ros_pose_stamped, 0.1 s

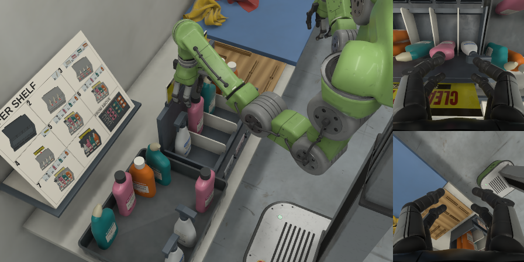R 250 -538 211, 0 0 -100, -70 71 0, 50, tips 19 -33 146, 18 33 147, -18 33 147, -18 -33 146. L 533 27 268, 1 -1 -100, 2 100 -1, 52, tips 19 34 146, 18 -34 146, -18 -34 147, -18 34 146. Base. Camera 105 874 1311, 26 -55 -79, -90 -43 0
right_pose: {position: {x: 0.2501, y: -0.5382, z: 0.2110}, orientation: {x: 0.380, y: -0.925, z: -0.001, w: 0.001}}
right_gripper: {position: 0.0499}
right_thumb: {thumb_x: 0.0185, thumb_y: -0.0328, thumb_z: 0.1461}
right_index: {index_x: 0.0184, index_y: 0.0332, index_z: 0.1466}
right_middle: {middle_x: -0.0184, middle_y: 0.0332, middle_z: 0.1466}
right_ring: {ring_x: -0.0184, ring_y: -0.0331, ring_z: 0.1463}
left_pose: {position: {x: 0.5329, y: 0.0274, z: 0.2681}, orientation: {x: 0.010, y: 1.000, z: -0.005, w: 0.004}}
left_gripper: {position: 0.0525}
left_thumb: {thumb_x: 0.0186, thumb_y: 0.0340, thumb_z: 0.1464}
left_index: {index_x: 0.0184, index_y: -0.0345, index_z: 0.1464}
left_middle: {middle_x: -0.0184, middle_y: -0.0343, middle_z: 0.1466}
left_ring: {ring_x: -0.0184, ring_y: 0.0341, ring_z: 0.1464}
base: {forward: 0.0000, left: 0.0000, turn_left: 0.000}

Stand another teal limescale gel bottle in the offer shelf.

right_pose: {position: {x: 0.2501, y: -0.5381, z: 0.2112}, orientation: {x: 0.380, y: -0.925, z: 0.000, w: 0.002}}
right_gripper: {position: 0.0501}
right_thumb: {thumb_x: 0.0185, thumb_y: -0.0329, thumb_z: 0.1461}
right_index: {index_x: 0.0184, index_y: 0.0333, index_z: 0.1465}
right_middle: {middle_x: -0.0184, middle_y: 0.0334, middle_z: 0.1465}
right_ring: {ring_x: -0.0184, ring_y: -0.0332, ring_z: 0.1462}
left_pose: {position: {x: 0.5431, y: 0.0940, z: 0.2605}, orientation: {x: 0.010, y: 1.000, z: 0.000, w: 0.002}}
left_gripper: {position: 0.0526}
left_thumb: {thumb_x: 0.0181, thumb_y: 0.0346, thumb_z: 0.1461}
left_index: {index_x: 0.0184, index_y: -0.0344, index_z: 0.1465}
left_middle: {middle_x: -0.0184, middle_y: -0.0344, middle_z: 0.1467}
left_ring: {ring_x: -0.0184, ring_y: 0.0338, ring_z: 0.1463}
base: {forward: 0.0000, left: 0.0001, turn_left: 0.000}
